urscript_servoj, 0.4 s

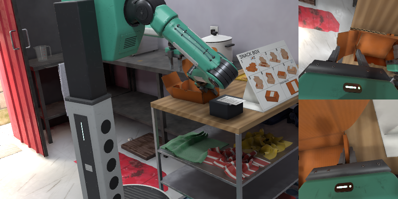R joints 4 51 -44 116 -5 -61 72, 495 -315 36, 69 -12 -72, -16 -99 1, 9. L joints 74 9 -95 92 70 -85 75, 520 -62 151, 6 5 -100, -17 -98 -6, 55. Torso joints 765. Base. Camera -1125 -1146 629, 74 59 -32, 59 -80 -10
servoj([0.0622, 0.8944, -0.7731, 2.0326, -0.0887, -1.0655, 1.2647]) # right
rq_move(235) # right
servoj([1.2854, 0.1574, -1.6640, 1.6037, 1.2145, -1.4858, 1.3160]) # left
rq_move(129) # left
set_torso([0.765])
set_base([0.000, 0.000, 0.0000])

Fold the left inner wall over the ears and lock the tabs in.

servoj([0.0494, 0.8857, -0.7721, 2.0213, -0.1343, -1.0510, 1.2841]) # right
rq_move(244) # right
servoj([1.1928, 0.4471, -1.5732, 1.7610, 1.1698, -1.2116, 1.1883]) # left
set_base([0.000, 0.000, 0.0001])
